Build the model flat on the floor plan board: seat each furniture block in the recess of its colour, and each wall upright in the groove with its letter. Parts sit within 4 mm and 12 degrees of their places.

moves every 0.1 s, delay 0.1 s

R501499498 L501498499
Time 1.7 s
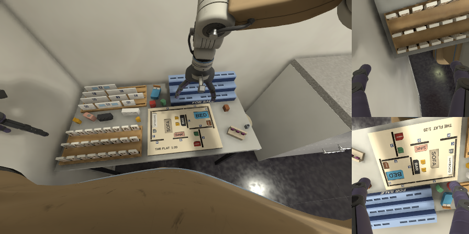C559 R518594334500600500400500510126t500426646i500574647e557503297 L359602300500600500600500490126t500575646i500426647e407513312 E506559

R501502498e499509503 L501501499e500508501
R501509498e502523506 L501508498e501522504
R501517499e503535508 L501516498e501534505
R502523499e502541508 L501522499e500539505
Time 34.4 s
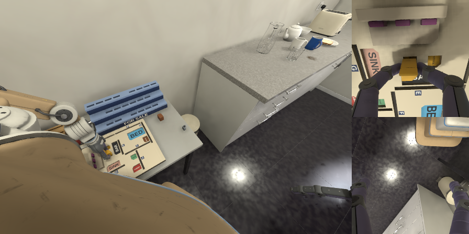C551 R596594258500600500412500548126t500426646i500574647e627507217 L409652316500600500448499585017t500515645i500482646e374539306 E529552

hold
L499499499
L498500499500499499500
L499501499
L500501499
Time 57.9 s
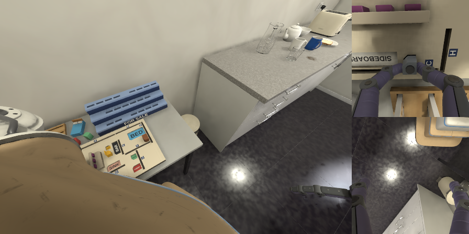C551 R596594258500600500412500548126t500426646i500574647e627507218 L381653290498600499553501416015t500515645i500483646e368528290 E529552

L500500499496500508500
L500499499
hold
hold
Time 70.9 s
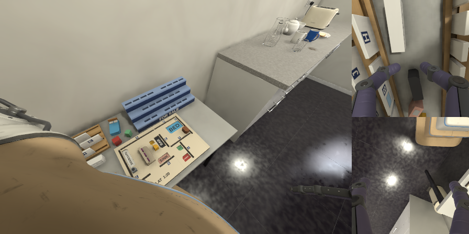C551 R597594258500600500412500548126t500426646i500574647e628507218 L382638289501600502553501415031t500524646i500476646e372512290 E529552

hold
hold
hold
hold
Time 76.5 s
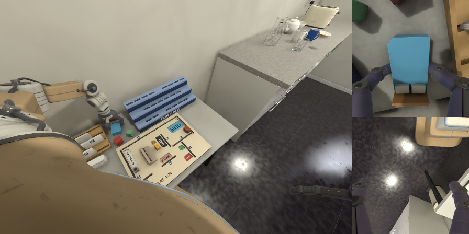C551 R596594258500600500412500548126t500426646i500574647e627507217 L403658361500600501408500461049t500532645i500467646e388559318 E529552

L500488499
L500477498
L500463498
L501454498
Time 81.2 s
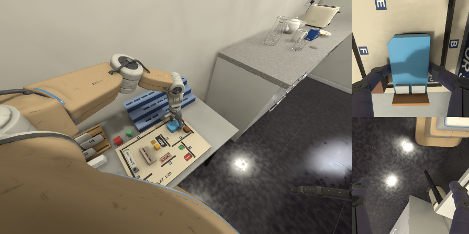C552 R596594257500600500412500548126t500426646i500574647e626506217 L498653362502600500438501579049t500532645i500467646e458552338 E529552

L499502499
L499503499
L499504499
hold
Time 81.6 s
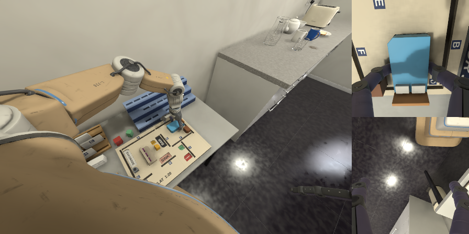C552 R596594257500600500412500548126t500426646i500574647e626506217 L498655362502600500438501579049t500532645i500467646e459553338 E529552

hold
L498500499t500477494i500534489
Lt500492499i500512498
Lt500501500i500499500
Lt500503500i500497500
Lt500505500i500495500
Lt500507500i500494500
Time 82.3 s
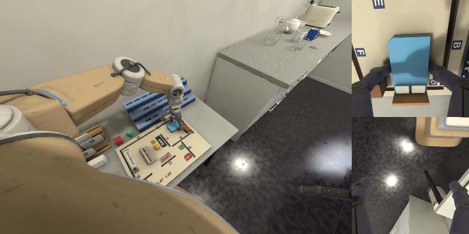C551 R596594257500600500412500548126t500426646i500574647e626507217 L498655362502600500438501579053t500534645i500465646e459553338 E529552

Lt500507501i500494501
Lt500506501i500494501
Lt500505501i500495501
Li500495501
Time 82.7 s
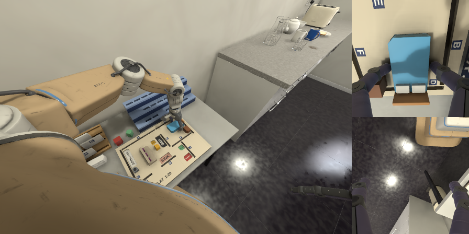C551 R596594257500600500412500548126t500426646i500574647e626506217 L498655362502600501438501579065t500542646i500460646e459553338 E529552

L499499499
L499493499
L498485499500501500500t500502500i500498500
L494477498500505500500t500495499i500509499
L488475496500510500500t500487499i500521497
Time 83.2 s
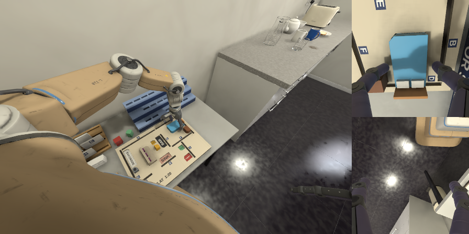C552 R596594257500600500412500548126t500426646i500574647e626506217 L497651362502600500439501580070t500544646i500457647e458551338 E529552

L480483495500517500500t500496500i500505500
L473493494500525501500t500501500i500496500
L465497493500533501500i500490501
L460499492499538501500t500503500e471487504
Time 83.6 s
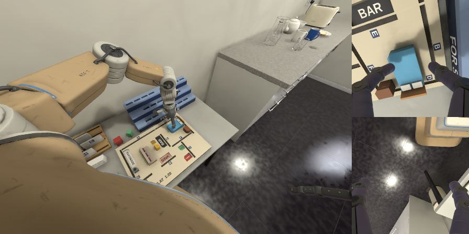C552 R596594257500600500412500548126t500426646i500574647e626506217 L489646360501600501466500594057t500539646i500464646e448545342 E529552

L458499491499540500500e470486503
L459499491500540500500e468493501
L458499491500540500500e462501498
L457499491500541501500e460505495
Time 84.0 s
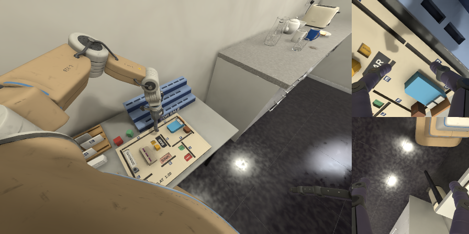C552 R596594257500600500412500548126t500426646i500574647e626507217 L471646357501600500524500597063t500540646i500461647e434540343 E529552

L459499492500540501500e463503493
L458499491500541501500e464502491
L459499491500541500500e464499489
L459499491500541500500e465501487
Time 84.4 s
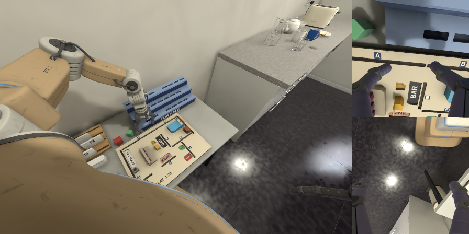C552 R596594257500600500412500548126t500426646i500574647e626507217 L453646353500600500575500567063t500540646i500461647e417541340 E529552

L460498492500540500500e466501485
L461498491500539500500e467500483
L464499492501536500500e471501483
L472499494501528500500e479502486
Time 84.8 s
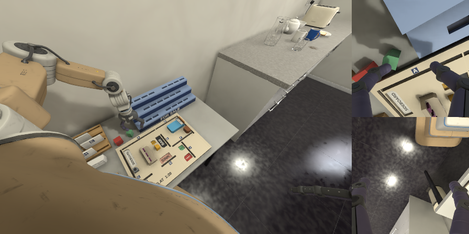C551 R596594258500600500412500548126t500426646i500574647e627507217 L435646350500600500600500509063t500540646i500461647e398541331 E529552

L480499495500520501500e487500491
L488499497500512501500
L495499498500506500500
hold
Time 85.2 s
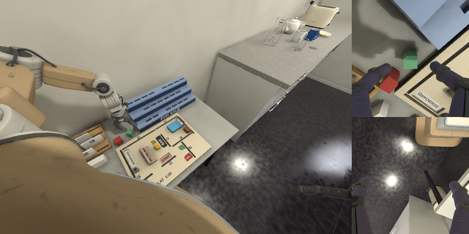C551 R596594258500600500412500548126t500426646i500574647e627507217 L429646349500600500599500488063t500540646i500461647e393541328 E529552

hold
L500499499
hold
L500502499t500495500i500505500
L500507499
L499512498500501500500t500495500i500505500
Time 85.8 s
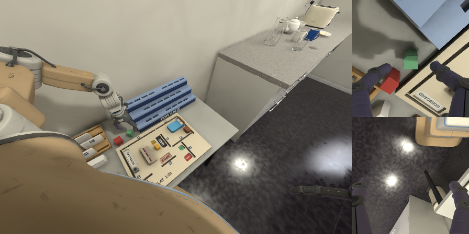C551 R596594258500600500412500548126t500426646i500574647e626507217 L429647349500600500599500488062t500540646i500461647e393541328 E529552

L500514499t500495500i500505500
L500513499t500495500i500505500
L500509499t500495500i500505500
L500505499t500495500i500505500
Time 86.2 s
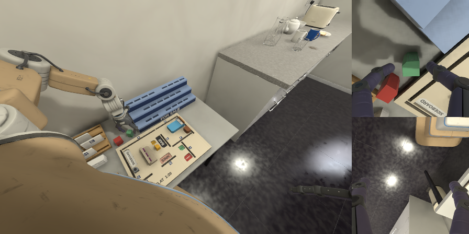C551 R596594258500600500412500548126t500426646i500574647e626507217 L429653349500600500599500487049t500533646i500467647e396544329 E529552

Lt500495500i500505500
Lt500495500i500505500
Lt500495500i500505500
Lt500495500i500505500
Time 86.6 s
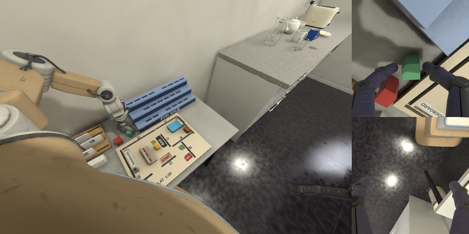C551 R596594258500600500412500548126t500426646i500574647e626507217 L429655349500600500599500487036t500526646i500473647e396545330 E529552

Lt500495500i500505500
Lt500495500i500505500
Lt500495500i500505500
Lt500498500i500502500
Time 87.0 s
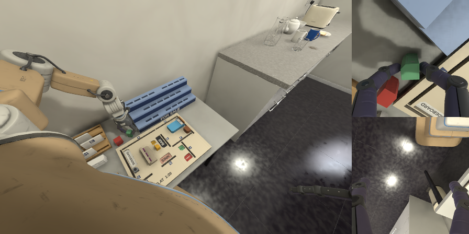C551 R596594258500600500412500548126t500426646i500574647e626507217 L429655349500600500599500487026t500521646i500478647e396545330 E529552

Lt500490496i500515494
Lt500480491i500530486
Lt500472486i500540477
hold
Lt500473486i500540478
hold
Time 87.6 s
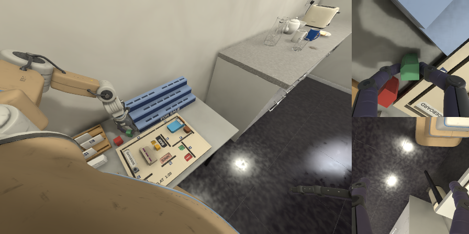C551 R596594258500600500412500548126t500426646i500574647e626507217 L429655349500600500599500487021t500518645i500480646e396545330 E529552

hold
hold
hold
L502498499
hold
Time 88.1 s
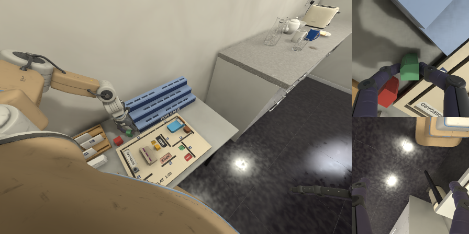C551 R596594258500600500412500548126t500426646i500574647e626507217 L429655349500600500599500487021t500518645i500480646e396545330 E529552

hold
hold
L500491499
L500483499
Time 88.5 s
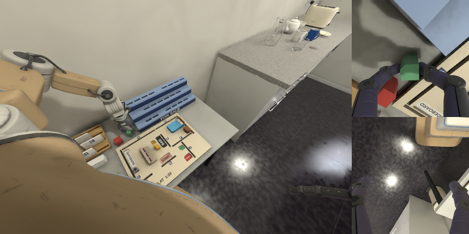C551 R596594258500600500412500548126t500426646i500574647e626507217 L429654349500600500599500487021t500518645i500480646e396545330 E529552

L500473499500499500500
L502469498500497501500
L509475496500492501500
L517485494500486500500
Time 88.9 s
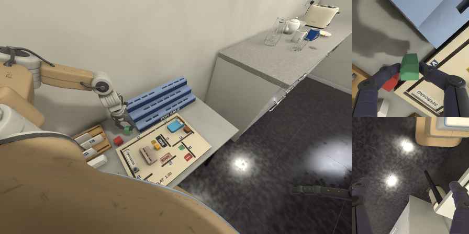C551 R596594258500600500412500548126t500426646i500574647e627507217 L431643348500600501600500493021t500518645i500480646e393540328 E529552

L526493492500478500500
L534497489499471500500
L540499487499465500500e531503519
L543499486500462500500e535504519
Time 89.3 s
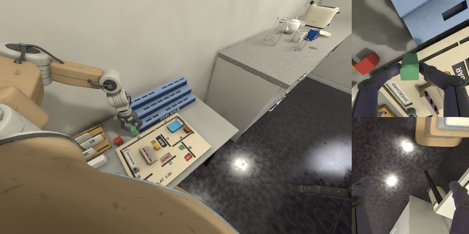C551 R596594258500600500412500548126t500426646i500574647e626507217 L442641345500600500597500526021t500518645i500480646e398541331 E529552

L544499486500461500500e539504518
L545499485500460500500e541506516
L544498486500460500500
L544499486500460500500
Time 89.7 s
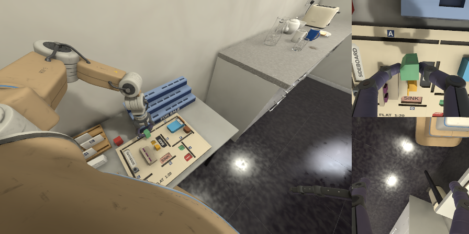C551 R596594258500600500412500548126t500426646i500574647e626507217 L461642339499600500567501574021t500518645i500480646e414542339 E529552

L543499487500460500500
L543498487500460500500
L544498486500461499500
L544499486500461499500e545505499
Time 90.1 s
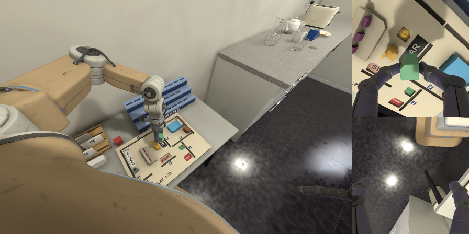C552 R596594257500600500412500548126t500426646i500574647e626507217 L482641333499600500508501600021t500518645i500480646e436548342 E529552

L543502487500461500500e546501497
L541506488500462500500e544506493
L536512489500467500500
L528516490500473499500
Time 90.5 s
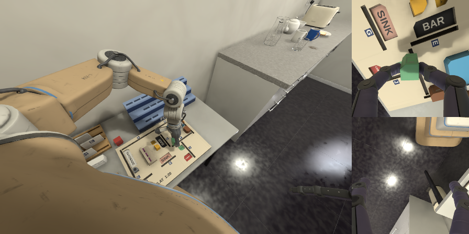C551 R596594257500600500412500548126t500426646i500574647e626507217 L498644329499600499460501592021t500518645i500480646e451549341 E529552

L518514493500481499500
L511508496501489499500
L505502498501495499500
hold
